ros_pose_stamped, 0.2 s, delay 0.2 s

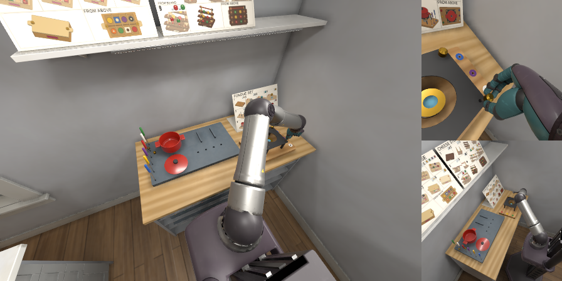R 385 -594 145, -1 1 -100, 34 -94 -1, 9, tips 14 33 124, 24 56 125, 6 57 125, -10 43 56, -22 42 51. Base. Camera 14 120 832, 60 -26 -76, -39 -92 0
pose: {position: {x: 0.3850, y: -0.5944, z: 0.1453}, orientation: {x: -0.985, y: -0.172, z: 0.002, w: 0.003}}
gripper: {position: 0.0089}
thumb: {thumb_x: 0.0143, thumb_y: 0.0326, thumb_z: 0.1239}
index: {index_x: 0.0242, index_y: 0.0559, index_z: 0.1251}
middle: {middle_x: 0.0059, middle_y: 0.0572, middle_z: 0.1249}
ring: {ring_x: -0.0101, ring_y: 0.0427, ring_z: 0.0557}
little: {little_x: -0.0221, little_y: 0.0416, little_z: 0.0507}
base: {forward: 0.0000, left: 0.0000, turn_left: 0.000}

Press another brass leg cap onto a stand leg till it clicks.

pose: {position: {x: 0.3861, y: -0.5933, z: 0.1423}, orientation: {x: -0.985, y: -0.172, z: -0.005, w: -0.001}}
gripper: {position: 0.0000}
thumb: {thumb_x: 0.0154, thumb_y: 0.0440, thumb_z: 0.1208}
index: {index_x: 0.0223, index_y: 0.0482, index_z: 0.1222}
middle: {middle_x: 0.0058, middle_y: 0.0519, middle_z: 0.1226}
ring: {ring_x: -0.0103, ring_y: 0.0429, ring_z: 0.0555}
little: {little_x: -0.0217, little_y: 0.0417, little_z: 0.0506}
base: {forward: 0.0000, left: 0.0001, turn_left: 0.000}
